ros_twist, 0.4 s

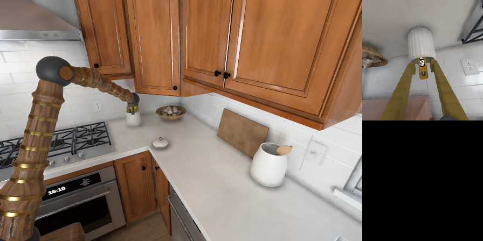R 695 820 183, 13 83 -54, -99 15 0, 56. Camera 407 -644 723, 43 80 -42, 88 -48 -1

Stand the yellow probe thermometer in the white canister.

twist: {linear: {x: -0.016, y: -0.100, z: 0.066}, angular: {x: -0.01, y: 0.01, z: 0.00}}
gripper: {position: 0.085}
